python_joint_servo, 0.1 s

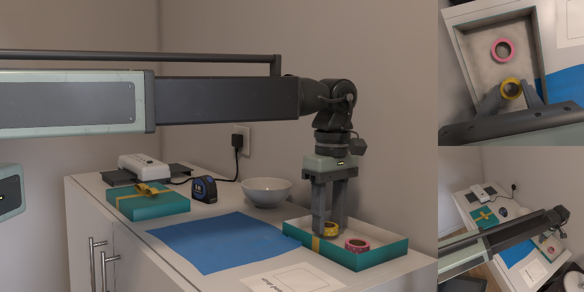R joints -35 240 0 -90 80, 670 439 31, 0 0 -100, -70 -72 0, 43. Torso joints 587. Camera 638 -398 330, -22 96 -17, 97 23 0
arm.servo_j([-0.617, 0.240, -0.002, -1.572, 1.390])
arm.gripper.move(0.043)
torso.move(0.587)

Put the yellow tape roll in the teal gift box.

arm.gripper.move(0.038)
torso.move(0.578)
